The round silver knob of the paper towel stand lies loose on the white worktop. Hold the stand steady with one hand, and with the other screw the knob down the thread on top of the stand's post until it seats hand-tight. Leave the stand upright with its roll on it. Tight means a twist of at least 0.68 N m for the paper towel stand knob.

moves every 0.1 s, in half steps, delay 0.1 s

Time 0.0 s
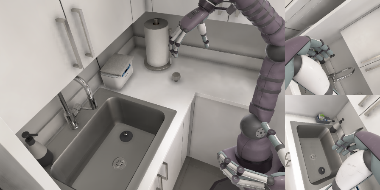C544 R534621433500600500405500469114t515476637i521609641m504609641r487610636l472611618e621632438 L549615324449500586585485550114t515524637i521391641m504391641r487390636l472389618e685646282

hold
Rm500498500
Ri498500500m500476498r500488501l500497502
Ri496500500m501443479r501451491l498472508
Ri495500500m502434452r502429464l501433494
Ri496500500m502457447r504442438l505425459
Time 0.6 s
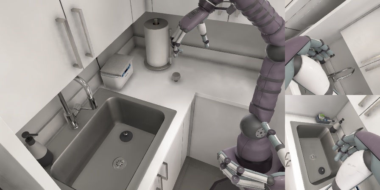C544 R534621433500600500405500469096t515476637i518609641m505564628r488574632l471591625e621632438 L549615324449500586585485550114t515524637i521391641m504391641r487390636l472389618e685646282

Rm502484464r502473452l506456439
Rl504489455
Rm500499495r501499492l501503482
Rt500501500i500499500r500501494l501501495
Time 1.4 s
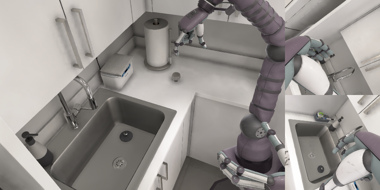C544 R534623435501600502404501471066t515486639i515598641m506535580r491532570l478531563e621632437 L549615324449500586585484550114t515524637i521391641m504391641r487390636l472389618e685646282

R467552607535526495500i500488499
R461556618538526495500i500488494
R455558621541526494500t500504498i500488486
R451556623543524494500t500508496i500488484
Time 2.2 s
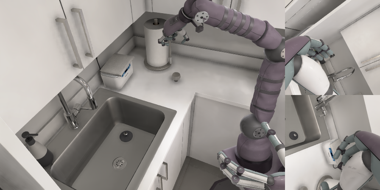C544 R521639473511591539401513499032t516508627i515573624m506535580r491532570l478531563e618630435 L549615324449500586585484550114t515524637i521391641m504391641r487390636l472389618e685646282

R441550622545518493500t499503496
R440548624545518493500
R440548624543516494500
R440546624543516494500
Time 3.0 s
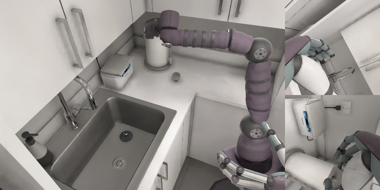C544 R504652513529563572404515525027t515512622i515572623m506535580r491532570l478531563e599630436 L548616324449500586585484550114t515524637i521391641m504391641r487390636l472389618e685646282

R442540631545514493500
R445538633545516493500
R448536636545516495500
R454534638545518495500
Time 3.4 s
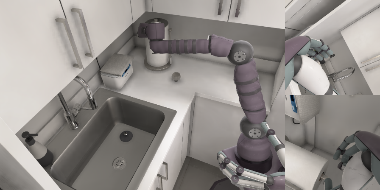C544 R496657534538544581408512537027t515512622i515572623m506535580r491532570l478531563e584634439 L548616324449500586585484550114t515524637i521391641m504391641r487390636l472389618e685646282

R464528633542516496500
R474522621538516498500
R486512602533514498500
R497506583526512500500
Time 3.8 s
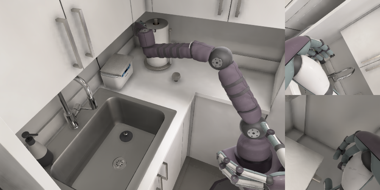C544 R491661555547526585412505547027t515512622i515572623m506535580r491532570l478531563e568643445 L548616325449500586585484550114t515524637i521391641m504391641r487390636l472389618e685646282

R502500558517510501500
hold
hold
R503496503503500500500
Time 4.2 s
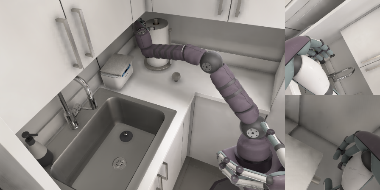C544 R491661564551518584415500552027t515512622i515572623m506535580r491532570l478531563e561651449 L548616325449500586585484550114t515524637i521391641m504391641r487390636l472389618e685646282

hold
hold
R503498500t500501500i500499500
R513502513i500498499
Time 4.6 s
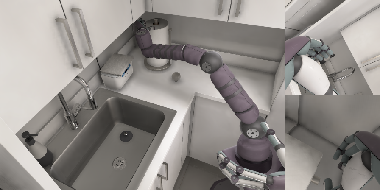C544 R491661565551517584415500552027t515512622i515572623m506535580r491532570l478531563e560651449 L548616325449500586585484550114t515524637i521391641m504391641r487390636l472389618e685646282

R524506527t501506500i501494498m500500497r500500498l500501498
R539510547t500502500i500498499m500499500r500500499l500501500
R547514559t500506499i500495499m500500498r500500498l500501498
R552514566t500498500i499502501m500500502r500500501l500500501
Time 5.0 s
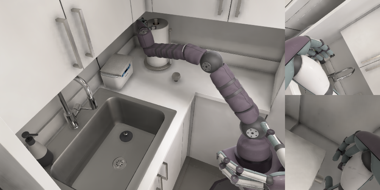C544 R494662569551517584415500552021t515516622i516568621m506535579r491532569l478532562e561651451 L548616324449500586585484550114t515524637i521391641m504391641r487390636l472389618e685646282

R551514567
R548508565
R543504558t500502500i500498500
R532502547t500504500i501495499m500500499r500500499l500500499
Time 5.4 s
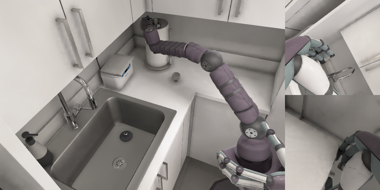C544 R502665580551517584415500552023t515514622i515569622m506535580r491532570l478532563e562653454 L548616325449500586585484550114t515524637i521391641m504391641r487390636l472389618e685646282

R525502533t500503500i500497500m501500500r500500501l500499500
R513500519t501505499i501495498m500500498r500500499l500500499
Rt501500500i500501501m500500501r500500501l500500501
Rt500502499i500496499m500500499r500500499l500500499
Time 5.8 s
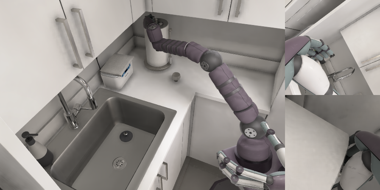C544 R505665585551517584415500552015t515519621i516564621m507535579r491532569l478532562e562655457 L548616325449500586585484550114t515524637i521391641m504391641r487390636l472389618e685646282

Rt500501501i500497502m500500501r500500501l500500501
Rt500504501
Rt500504501i500496501
Rt501504500i501495500
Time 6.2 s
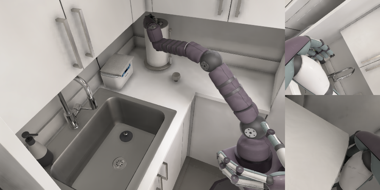C544 R505665585551517584415500552011t516522622i516561623m507535579r491532570l478532563e562655457 L548616325449500586585484550114t515524637i521391641m504391641r487390636l472389618e685646282

Ri501495500
Rt500497500i501495500
Rt500501499i500497498l500500499
Rt500509497i501491495m500500497r500500497l500500497
Rt501516495i503485491m500500496r500500496
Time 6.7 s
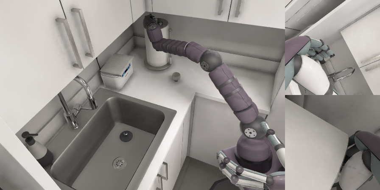C544 R505665585551517584414500552009t516522622i517557623m507535579r491532570l478532563e562655457 L548616325449500586585484550114t515524637i521391641m504391641r487390636l472389618e685646282

Rt501517494i503484490m500500496l500501497
Rt502517494i504482490m500500496r500501496l500501497
Rm500500496l500501497
Rm500500496r500501497l500501497
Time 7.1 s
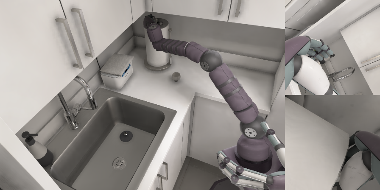C544 R505665586551517584415500552005t516526621i516556622m507535574r491533566l478533559e562655457 L548616325449500586585484550114t515524637i521391641m504391641r487390636l472389618e685646282

Rm500500496r500501497l500501497
hold
Rt501516494m500501497r500501497l500501497
hold
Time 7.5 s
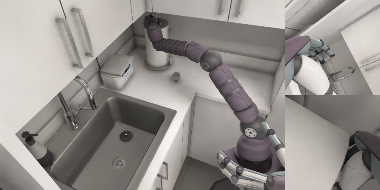C544 R505665586551517584415500552004t516526621i516556622m507535569r491534562l478534555e562655457 L548616325449500586585484550114t515524637i521391641m504391641r487390636l472389618e685646282

Rm500501498r500501497
Rm500501498r500501498l499501499
R501496496
R501494496
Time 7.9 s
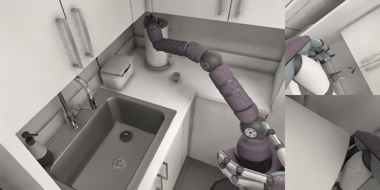C544 R505665586551517584415500552005t516526621i516556623m507537567r491535558l477535553e562655457 L548616325449500586585484550114t515524637i521391641m504391641r487390636l472389618e685646282

hold
hold
hold
R501490496
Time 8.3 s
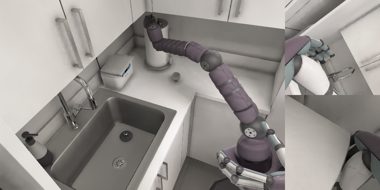C544 R505665586551517584415500552005t516526622i516556623m507537566r491536558l477535552e563655457 L548616325449500586585484550114t515524637i521391641m504391641r487390636l472389618e685646282

R501486496
R501482496
R501476496
R501470496
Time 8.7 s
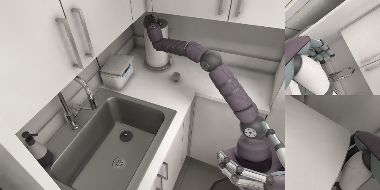C544 R505665586551517584414501552005t517526622i516556623m507537566r491536558l477535552e563655457 L548616325449500586585484550114t515524637i521391641m504391641r487390636l472389618e685646282

R502462494
R504458495
R505460494
R499476494t501511496i502490495m500501500r500501499
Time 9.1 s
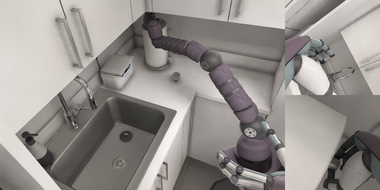C544 R506659586551517584415500552000t517535618i518546618m507537566r491536558l477535552e563655457 L549615324449500586585485550114t515524637i521391641m504391641r487390636l472389618e685646282

R495484496i502489495
R497492497t501509497i502490495
Rt501512495i502487493
Rt500502502i499500503m500497514r500495513l501496510
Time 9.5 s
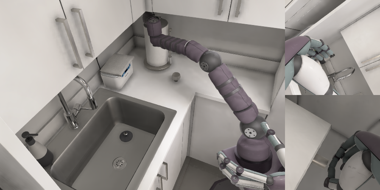C544 R505657585551517584414500552000t517536620i518546620m507538566r491537557l477535552e562656457 L548616324449500586585484550114t515524637i521391641m504391641r487390636l472389618e685646282

hold
R503498497t500500501i499501501
Rt501508496i502492495m500501501r500501500l500500501
Rt502513493i503486491m500500496r500500496l500501497
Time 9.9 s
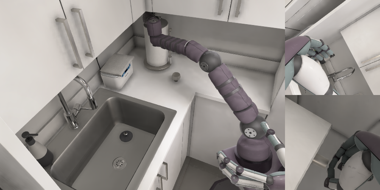C544 R505657585551517584415500552000t517535622i517547623m507534579r491532570l478531562e562656457 L548616325449500586585484550114t515524637i521391641m504391641r487390636l472389618e685646282

Rt501509496i501491495m500500497
R493496484497496500500t501504498i501496497r500500499
R481494466496490499500t500493500i499509500m500500502r500500502l500499502
R464494437490478500500t499484501i498520501m499500503r500500504l500499503
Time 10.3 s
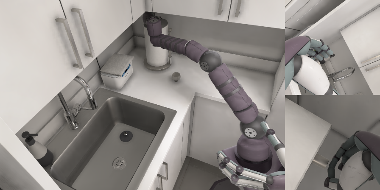C544 R505657585551518584414501551000t517535621i518546622m507535576r491532566l478532559e562655457 L548616325449500586585484550114t515524637i521391641m504391641r487390636l472389618e685646282

R453494410486468499500t498481501i497521501l500500503
R451502395480460499500m500500502l500500502
R458508391478456498500
R471518396477454499500
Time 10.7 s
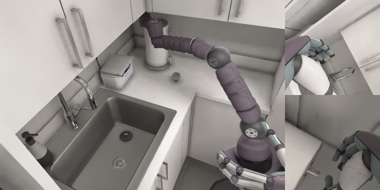C544 R497657572536524590407505536020t515517622i515568623m507535579r491532570l478532563e568647451 L548616324449500586585484550114t515524637i521391641m504391641r487390636l472389618e685646282

R485524405479452501500
R503534414479452501500
R518542424480452502500i500499500
R538554438482452500500
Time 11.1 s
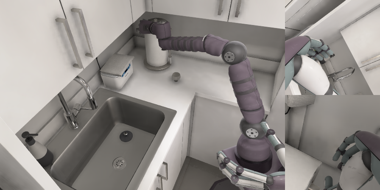C544 R493662558513534593401508511020t515516622i515568623m507535579r491532570l478531563e581638445 L548616324449500586585484550114t515524637i521391641m504391641r487390636l472389618e685646282

R553564448482452500500t500501500
R569574460483452502500
R581582471485452503500
R591588484488454505500
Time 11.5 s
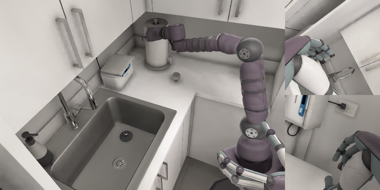C544 R499672550489542590402508484019t515517622i515567623m507535579r491532570l478531563e594632440 L548616324449500586585484550114t515524637i521391641m504391641r487390636l472389618e685646282

R595590495491456505500
R597590507492460506500
R600590517495462506500
R598590526498464506500
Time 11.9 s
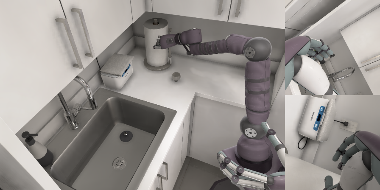C544 R512685548467546583408503461019t515517622i515567623m507535579r491532570l478531563e600631438 L549615324449500586585485550114t515524637i521391641m504391641r487390636l472389618e685646282

R596590534501466506500
R591588543504468508500
R585588551507470511500
R570582557513474513500
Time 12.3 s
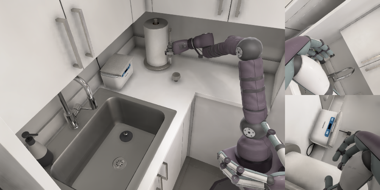C544 R525700553451544575417500445019t515517622i515567623m507535579r491532570l478531563e595634444 L549615324449500586585485550114t515524637i521391641m504391641r487390636l472389618e685646282

R553574561517476514500
R530558558519482515500
R515544551517486514500
R503528534514492511500
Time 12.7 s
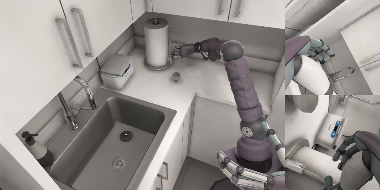C544 R533711563439534571424500435019t515517622i515567623m507535579r491532570l478531563e584645458 L549615325449500586585485550114t515524637i521391641m504391641r487390636l472389618e685646282

R500514518
hold
hold
hold
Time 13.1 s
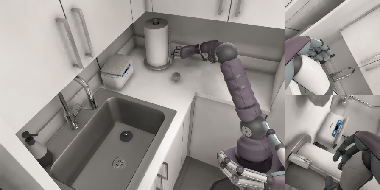C544 R533713566436528571426500433019t515517622i515567623m507535579r491532570l478531563e580651464 L549615325449500586585485550114t515524637i521391641m504391641r487390636l472389618e685646282

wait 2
R487502510t500499500i500499500
R475508521t500503499i500496498m500501499r500501499l500500499
R462514534t500503500i500497500m500501501r500501500l501500500
R459516541t500504499i500496499m500500499r500500499l500500499
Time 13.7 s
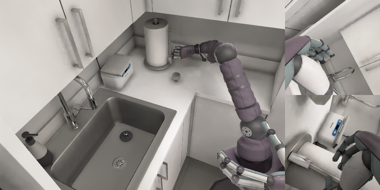C544 R531714567436528571426500433018t515517622i515566622m507535579r491532570l478531563e579652465 L549615325449500586585485550114t515524637i521391641m504391641r487390636l472389618e685646282

R459514541t501502500i500499501m500500501r500500501l500500501
R464512538t501503499i501495498m500500499r500500499l500500499
R472510531t500500501i500501501m500500501r500500501l500500501
R478508524i500501501
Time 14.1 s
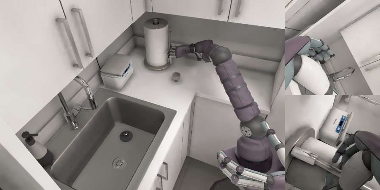C544 R525716574436528571426500433012t516521621i516562622m507535579r491532570l478531563e576659470 L549615325449500586585485550114t515524637i521391641m504391641r487390636l472389618e685646282

R486504514
hold
hold
Rt501505499i500495500
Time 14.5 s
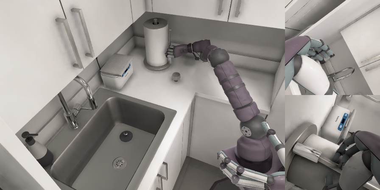C544 R523717577436528571426500433013t515521622i516563623m507535578r491532570l478531563e575662472 L549615324449500586585485550114t515524637i521391641m504391641r487390636l472389618e685646282

hold
Rt501505500i501495500
Ri500495500
Rt500501500i501495500
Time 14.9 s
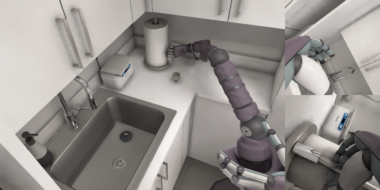C544 R522717577436528571426500433006t516525621i516558623m507535578r491532570l478531563e575662472 L549615324449500586585485550114t515524637i521391641m504391641r487390636l472389618e685646282

Rt500501500i501495500
Rt500503500i500500499
Rt501504500
Rt501504500
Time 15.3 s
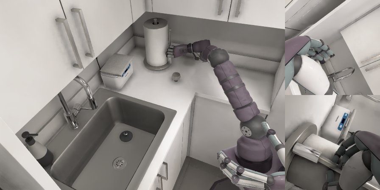C544 R522717577436528571426500433002t516528622i517555624m507535578r491532570l478531563e574662472 L549615324449500586585485550114t515524637i521391641m504391641r487390636l472389618e685646282

Rt500503500
Rt500503500
hold
Rt500500499i501497499l500500499
Rt500506496i502490495m500500499r500500497l500500497
Rt501513493i503485491m500500496r500500496
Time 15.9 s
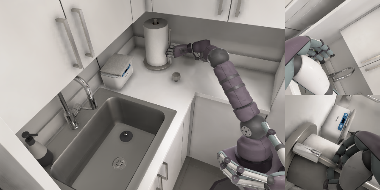C544 R522717577436528571426500433000t517532622i517556623m507535578r491532570l478531563e574662472 L549615324449500586585485550114t515524637i521391641m504391641r487390636l472389618e685646282

Rt501515493i503484491l500500497
Rt502516494m500500496r500501496l500501497
Rt501511496i502490495m500500496l500501497
Rt501511495i501490495m500500497r500501497l500501497
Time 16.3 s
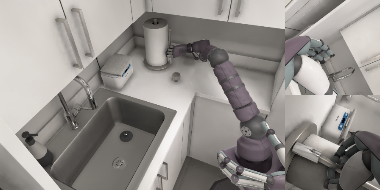C544 R522717577436528571426500433000t517534621i518551621m507535572r491533566l478532559e574663472 L548615325449500586585485550114t515524637i521391641m504391641r487390636l472389618e685646282

Rt502512493i501491494m500501497r500501497l500501497
Rt502514492i502490493m500501497r500501497l500501497
Ri502491494m500501497r500501497l500501497
Rt502515493i502487493r500501497
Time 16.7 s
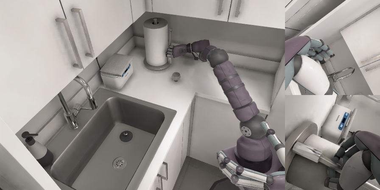C544 R521718578436528571426500433000t517536621i518548620m507538567r491534561l478533555e574663472 L548616325449500586585485550114t515524637i521391641m504391641r487390636l472389618e685646282

Rr500501497l499501498
R504498493t502515493i502486492r500501498l499501499
R502498488t502516492i501486491r500501499l499502499
R500498482498502499500
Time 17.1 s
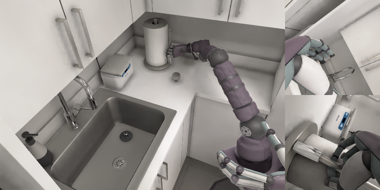C544 R522718578436528571426500433000t517537621i519547622m507538565r491536558l477535552e574663472 L548615325449500586585485550114t515524637i521391641m504391641r487390636l472389618e685646282

R494496469497506497500i502485490
R490496458497510497500
R483496445495512496500
R476496434495514496500t503517491
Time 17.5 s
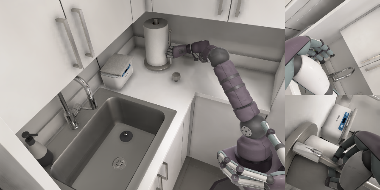C544 R521718576438529573424500435000t516537621i518547622m507538565r491536557l477536552e574659469 L549615325449500586585485550114t515524637i521391641m504391641r487390636l472389618e685646282

R468496425494518495500
R463496418492520494500
R464498424492518494500 L500500497
R475498446495512496500
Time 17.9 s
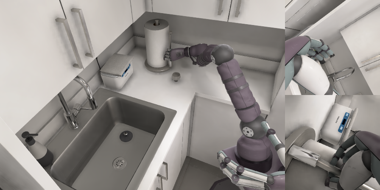C544 R518718567445532577418500442000t516537621i518546622m507538565r491536557l477536552e576650461 L549615325449500586585485550114t515524637i521391641m504391641r487390636l472389618e685646282

hold
hold
Rt503514493i502488492m500501498r500501498l500501499
Rt502509496i501493495m500501497r500501497l500501498
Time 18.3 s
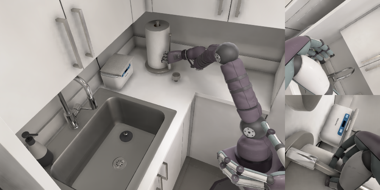C544 R515718561450535579416500446000t516537621i518546622m507538565r491536557l477536552e578645456 L549615325449500586585485550114t515524637i521391641m504391641r487390636l472389618e685646282

R498498493t502504498i501498498m500501497r500501497l500501498
Rt501500499i500502500m500500499r500501499
Rt501501499i500500499m500499504r500499503l501498503
R501498498t502508496i501493496m500498507r500498505l501497504
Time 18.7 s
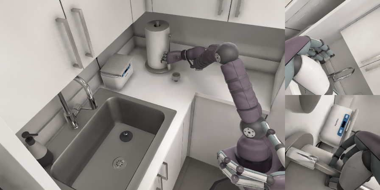C544 R514718560450535579416500446000t517537621i519548622m507539562r491537555l476537550e578645455 L548615325449500586585485550114t515524637i521391641m504391641r487390636l472389618e685646282

R500498497t502512495i502490494m500499505
R495498493500502500500t502510495i501491495m500500501r500500501l500500501
R487498484498504499500t502511495i500490494m500500498r500501499l500501499
R476498475498508499500t502513494i499488493
